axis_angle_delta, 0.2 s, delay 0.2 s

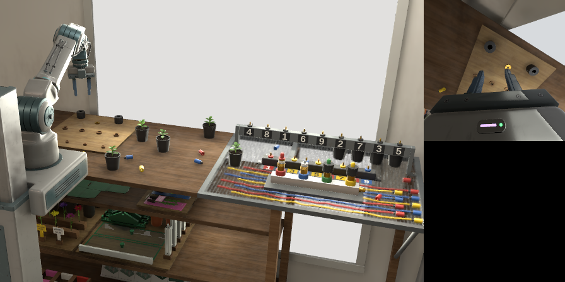R 715 169 144, -1 -1 -100, 54 -84 0, 47. Base. Camera -1420 -979 962, 89 23 -40, 26 -96 3

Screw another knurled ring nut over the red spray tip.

position: 3.4 3.0 -6.3; rotation: 0.15 -0.17 0.97 2.9
base: 0.0 0.0 0.0
